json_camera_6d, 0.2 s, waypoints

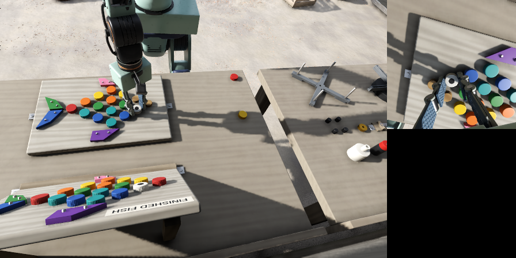R -189 -75 736, -12 54 83, -74 51 -44, 30. Base. Camera 639, 13 -54 -83
{"arm": {"position": [-0.189, -0.075, 0.736], "rotation": [0.656, 0.674, -0.340, -0.744, 0.505, -0.436], "gripper": 0.030}, "base": [0.000, 0.000, 0.000]}

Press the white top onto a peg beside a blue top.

{"arm": {"position": [-0.189, -0.076, 0.734], "rotation": [0.655, 0.674, -0.341, -0.746, 0.505, -0.434], "gripper": 0.041}, "base": [0.000, 0.000, 0.000]}
